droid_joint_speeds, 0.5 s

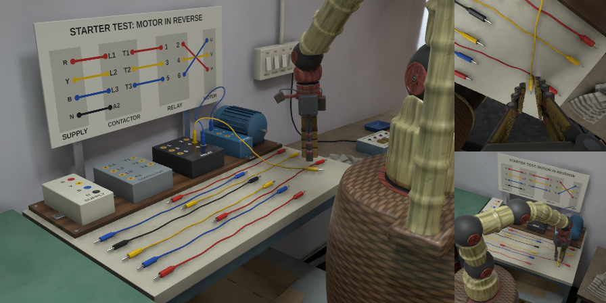R joints 31 -8 94 47 -5 50 120, 467 -285 57, -7 -4 -100, 53 -85 0, 20. Torso joints 304. Base. Camera -239 847 561, 63 -69 -35, -74 -67 -1

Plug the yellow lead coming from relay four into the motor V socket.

[0.00, 0.13, 0.00, -0.05, -0.01, -0.07, 0.10, 0.85, 0.000, 0.000, 0.000, 0.000]
